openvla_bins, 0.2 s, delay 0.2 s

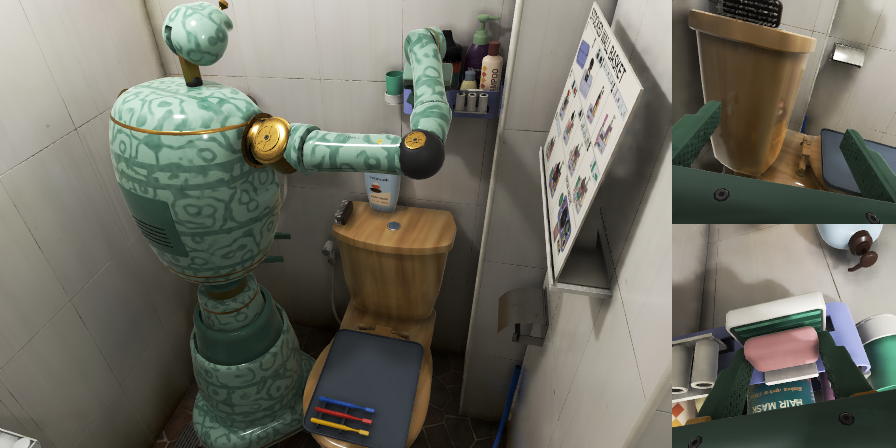R 243 -327 1213, 24 27 93, -95 -12 28, 57. L -176 78 1580, 99 1 -14, -12 61 -78, 106. Base. Camera 1228, -7 -80 -60

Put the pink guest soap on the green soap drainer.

129 128 128 128 128 128 109 128 128 128 128 128 128 246 128 128 128
